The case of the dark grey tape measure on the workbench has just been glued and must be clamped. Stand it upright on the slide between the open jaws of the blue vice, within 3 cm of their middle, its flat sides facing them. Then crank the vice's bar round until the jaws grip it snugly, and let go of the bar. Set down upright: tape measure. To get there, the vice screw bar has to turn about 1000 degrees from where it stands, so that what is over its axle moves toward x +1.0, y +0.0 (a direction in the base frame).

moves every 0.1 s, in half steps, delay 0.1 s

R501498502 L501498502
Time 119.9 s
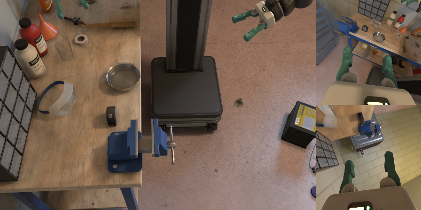C557 R428664446539553424592487538072e456578504 L556668428413542475473502596072e638612501

R508500488502494509500 L494500484503494503500
R518500466504484523500 L484500453507484508500
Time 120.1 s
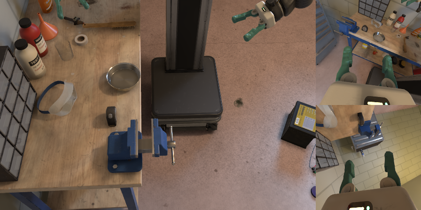C557 R428664446539553425592487538072e456578504 L556668428413542475473502596072e638612502

R527502442507472539500 L473502423511474509500
R532502430509468547500 L467502404513468512500
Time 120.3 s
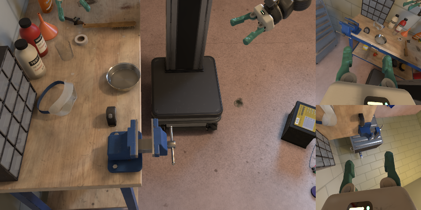C557 R430664442539558428590495544072e457577503 L554668422413540470467499594072e638613498

R534502426511466549500 L464504397515464514500
R535500427511466549500 L462502395515462514500
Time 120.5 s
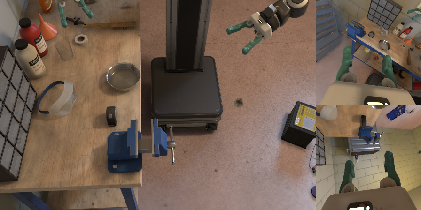C557 R433665434536566435584507554072e460576500 L551668412415538463457493590072e636615492

R534502429509464550500 L465502398515462514500
R532500427509464550500 L464502397515462514500
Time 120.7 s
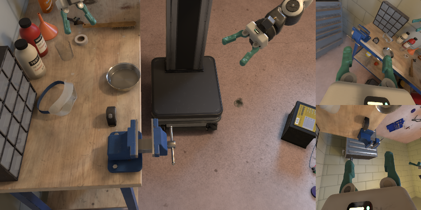C557 R436665427532574442574518564072e463576498 L547669402419537455447486584072e634618484

R532500427509466550500 L464502397515462514500
R534500426508466549500 L464502397515462514500
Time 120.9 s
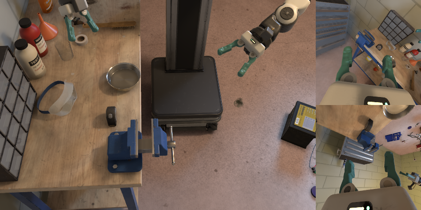C557 R439666419526581448561528574072e465575495 L543669391423536447438479576072e631621477

R532500427508466549500 L465502398515462514500
R531498429509466550500 L465504401515462514500
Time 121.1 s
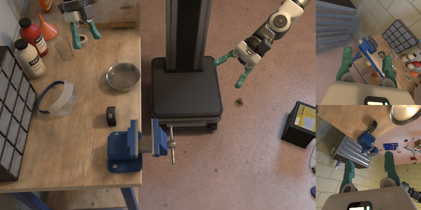C557 R443666412518586453547535581072e467576492 L540670381428535440431472566072e626624470

R529498430509466547500e538512446 L466502402515464514500
R529500433508468546500e554516437 L469502405515464514500
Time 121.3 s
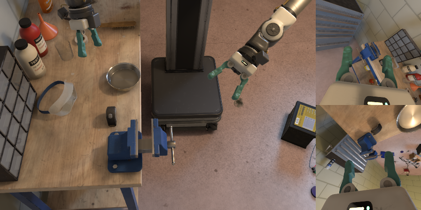C557 R446666404508590457530539587072e469577488 L536670371434535433425465556072e621626463

R529500438508470543500e569518436 L470502413513466512500
R525498444507474539500e572522443 L473502426509470511500
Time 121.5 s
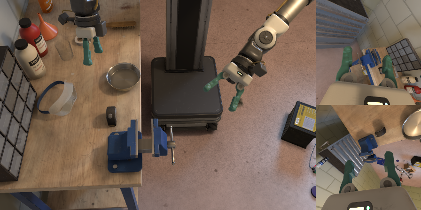C557 R449666397499592460514540591072e474578482 L533671361441536428421459545072e614628457

R520496459505480530500e560520456 L480498446507478508500
R510498481503490516500 L492498472
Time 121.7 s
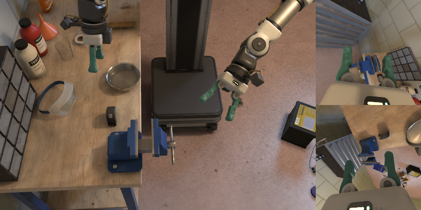C557 R451666392491592462501538592072e481580477 L530671354446537424418455536072e607629453

hold
hold
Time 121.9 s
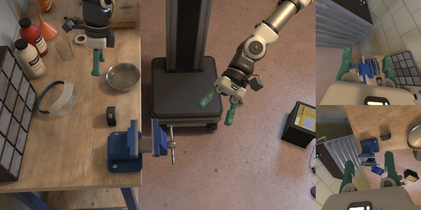C557 R452666390488592463497537593072e485581474 L530671351448537423418454534072e603630451

hold
hold
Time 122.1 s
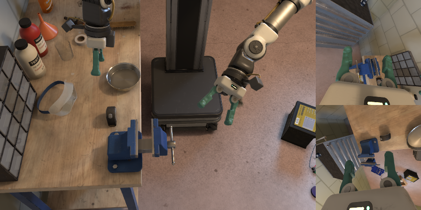C557 R452666390488592462497537593072e485581474 L530671352448537423418454533072e603630451

hold
R500496503 L500498503
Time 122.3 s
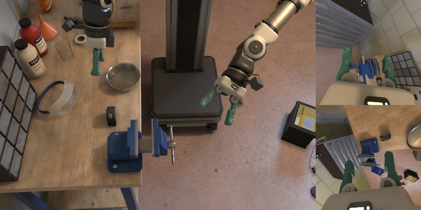C557 R452666390488592463497537593072e485581474 L530671352448537423418454533072e603630451

hold
hold
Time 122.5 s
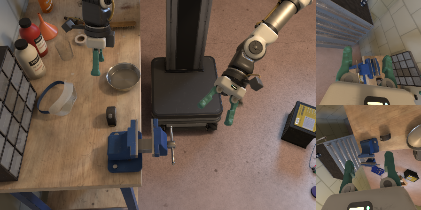C557 R452666390488592463497537593072e485581474 L529671352448537423418454533072e603630451

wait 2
R500500503 L501500502
R500508503e503512497 L500508503e494504500
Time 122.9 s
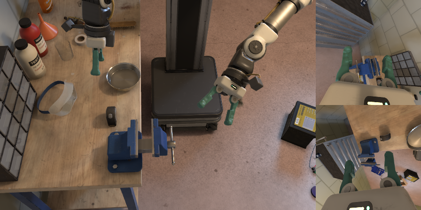C557 R452666390488592463497537593072e485581474 L529671352448537423418454533072e603630451

R501520504e503524497 L500520503e494514500
R503532503e503538497 L500532503e496530498
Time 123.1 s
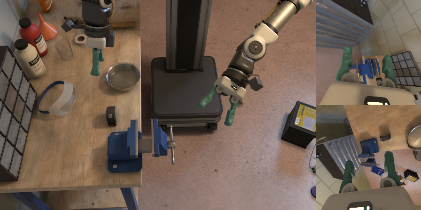C557 R451667390488592462497537593072e485582474 L530672352448537423418454533072e603630451

R501540502e500544497 L501540502e497544500
R501552502e499550493 L501552502e499556498
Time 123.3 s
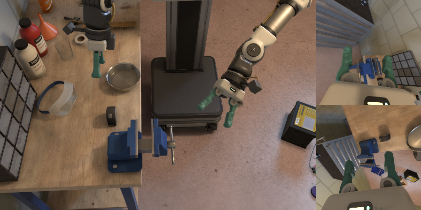C557 R452670390488592463497537593072e485585474 L529675352448537423418454533072e603633451

R501552502e499550493 L500552503e499554498
R501550502e500548494 L500550503e499552498
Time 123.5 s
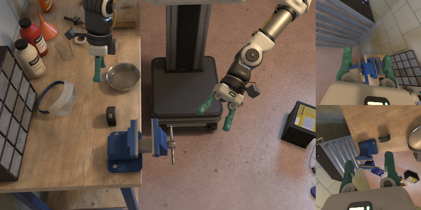C557 R452675390488592463497537593072e485590474 L530680352448537423418454533072e603639451

R500542503e500546497 L500542503e497544500
R500542503e500546497 L503540503e497544500
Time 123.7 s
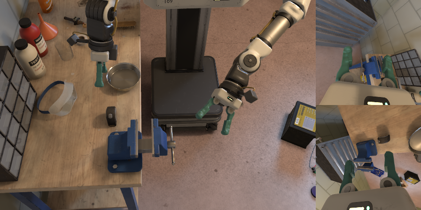C557 R452680390488592463497537593072e485594473 L529685352448537423418454533072e603644451

R500542503e500546497 L500542503e497544500
R501542502e500546497 L500542503e497544500
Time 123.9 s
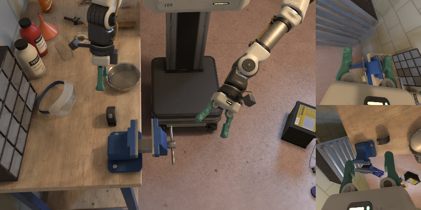C557 R452685390488592463497537593072e485599473 L530690352448537423418454533072e603648451

R501542502e500546497 L500542503e497544500
R501540502e500546500 L501540502e497542500
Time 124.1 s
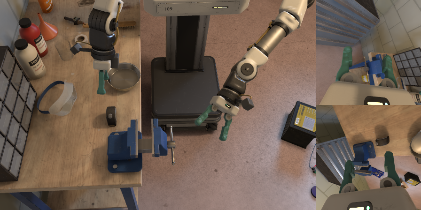C557 R452689390488592463497537593072e485603473 L529694352448537423418454533072e603653451

R500544503e500548497 L501544502e497546500
R500544503e500548497 L500544503e497548500
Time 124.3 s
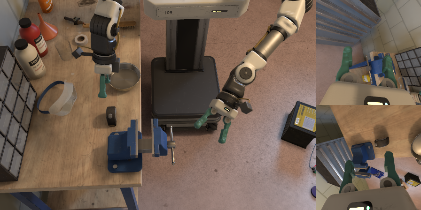C557 R452694390488592463497537593072e485607473 L529698352448537423418454533072e603657451

R500544503e500548497 L500544503e499546498
R501542502e500546497 L500542503e497544500
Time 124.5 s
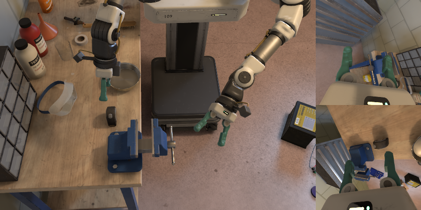C557 R452698390488592463497537593072e485612473 L529703352448537423418454533072e603662451

R501540502e500544500 L501540502e497542500
R501542502e500546497 L500542503e499544498
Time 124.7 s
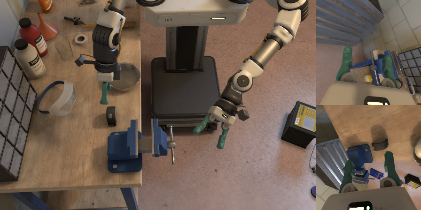C557 R452703390488592463497537593072e485617473 L529708352448537423418454533072e603666451

R500542503e500546497 L501542502e497544500
R500538503e502544499 L500538503e497540500
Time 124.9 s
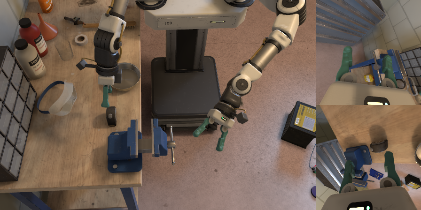C557 R452707390488592463497537593072e485621473 L529712352448537423418454533072e603670451

R500528503e500542503 L501528502e497532500
R501516502e500530503 L500518503
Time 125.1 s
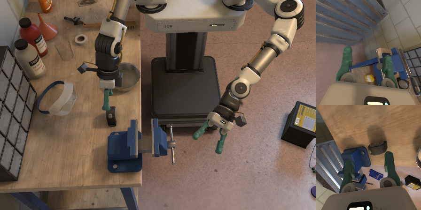C557 R452711390488592463497537593072e485625473 L529716352448537423418454533072e603674451

hold
hold
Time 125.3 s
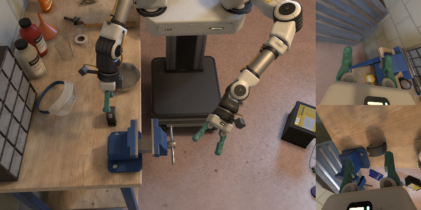C557 R452713390488592463497537593072e485628474 L529718352448537423418454533072e603677451

hold
hold
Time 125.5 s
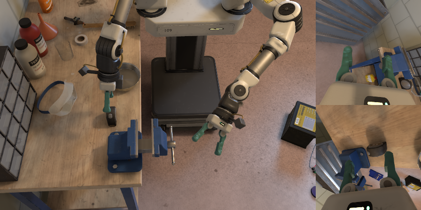C557 R452713390488592463497537593072e485629474 L529718352448537423418454533072e603677451

hold
R498522501500500503500
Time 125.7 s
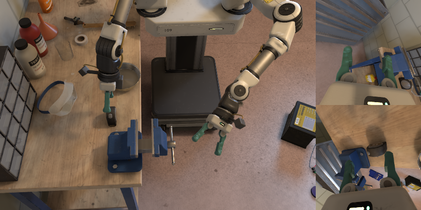C557 R452713390488592463497537593072e485629474 L529718352448537423418454533072e603677451

R500544500500498503500e508518475
R500558500e511524467 L501498502
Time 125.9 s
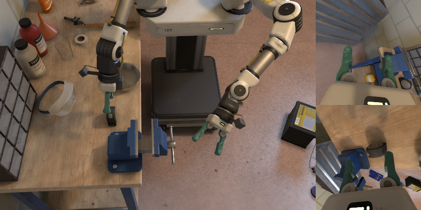C557 R452716390487592463497537593072e485629473 L529718352448537423418454533072e603677451

R501558502e509524468
R500552503e508524472
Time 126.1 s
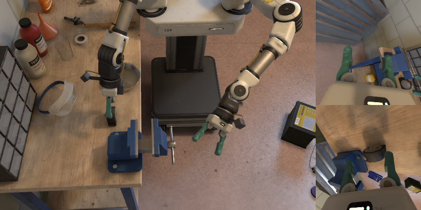C557 R451722390487592463496537593072e486631470 L530718352448537423418454533072e603677451

R500544503498500501466e508522475
R500526503e507516483
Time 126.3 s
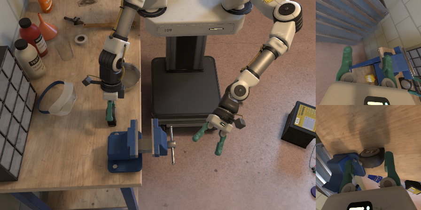C557 R452727390487592463496537593072e487633468 L530718352448537423418454533072e603677451

R500510503e505508490
R501502502e503506495
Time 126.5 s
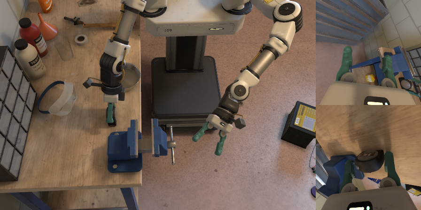C557 R451730390487592462496538593072e488635466 L530718352448537423418454533072e603677451

Re502504496
hold
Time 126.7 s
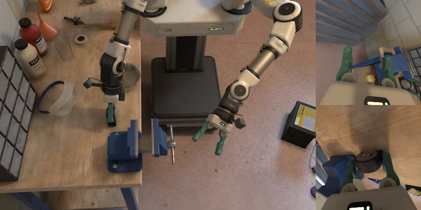C557 R451730390487592462496538593061e488635466 L530718352448537423418454533072e603677451

hold
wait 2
R506470498e518496503
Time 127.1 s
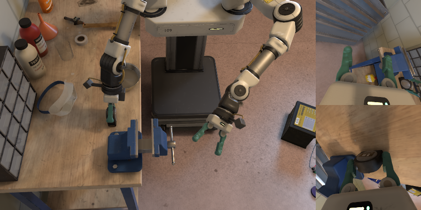C557 R452730390487592462496538592061e488635466 L530718352448537423418454533072e603677451

R511438491e536492511
R515406487e543486519
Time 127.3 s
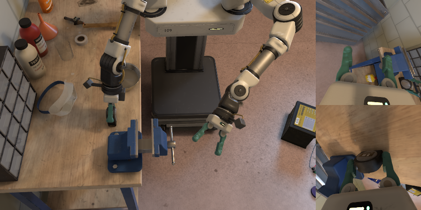C557 R452729390487592462496538593061e489635466 L529718352448537423418454533072e603677451

R516390488e541488523
R514380488e537488524
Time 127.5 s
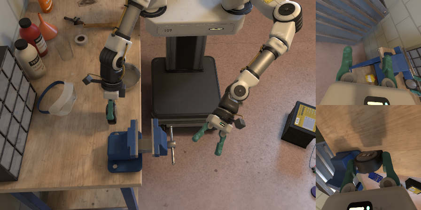C557 R453721388487592462496538593061e493634468 L529718352448537423418454533072e603677451

R515386487e530494516
R532414467
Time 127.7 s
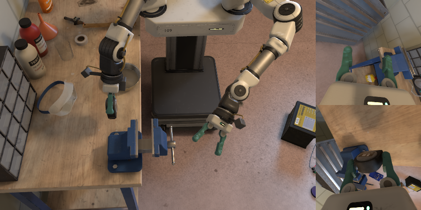C557 R455709387487592462496538593061e497632471 L530718352448537423418454533072e603677451

R555446445
R574478426
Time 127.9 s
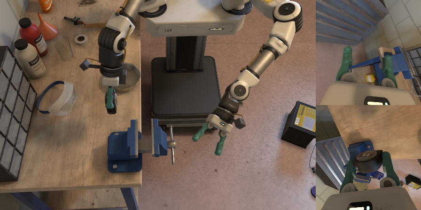C557 R457700385487592462496538593061e499632472 L529718352448537423418454533072e603677451

R578496422
R582506421
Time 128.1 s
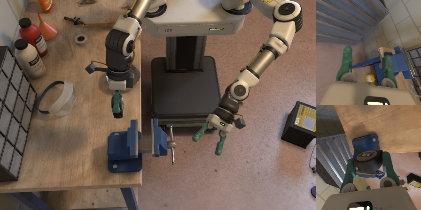C557 R464697377486592463496537593061e502635468 L530718352448537423418454533072e603677451

R578506425
R566504435
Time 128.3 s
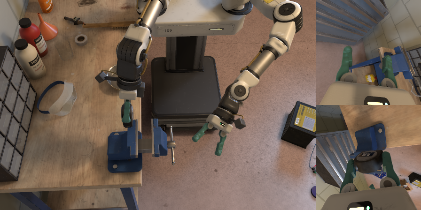C557 R472698369486592463496537593061e504641463 L530718352448537423418454533072e603677451

R550502451
R529500472
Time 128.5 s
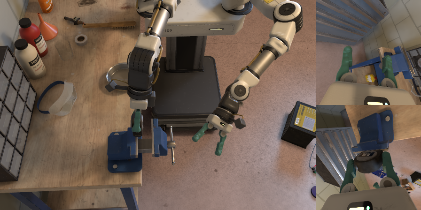C557 R479699362486592463496537593061e505647459 L530718352448537423418454533072e603677451

hold
hold
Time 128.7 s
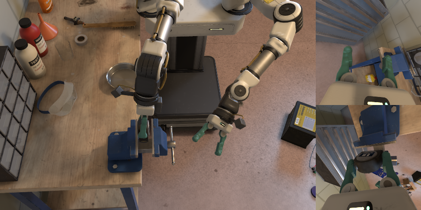C557 R482700359486592463496537593061e505650456 L530718352448537423418454533072e603677451

hold
hold
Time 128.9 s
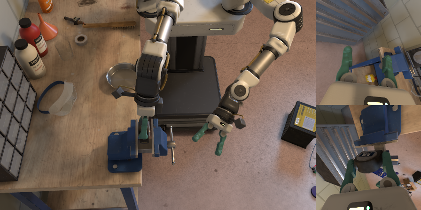C557 R482700358487592462496538593061e504650456 L530718352448537423418454533072e603677451

R500518503
R501540504
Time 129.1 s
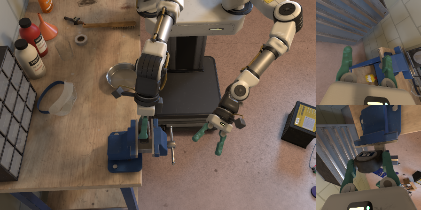C557 R482700358487592462496538593061e504650456 L530718352448537423418454533072e603677451

R503558503
R501558502
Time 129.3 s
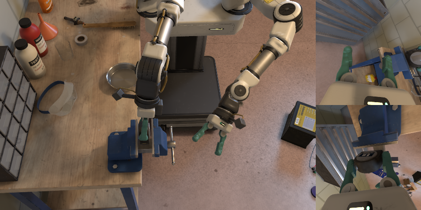C557 R482704359487592462496538593061e505651456 L530718352448537423418454533072e603677451

R500550503
R498538504
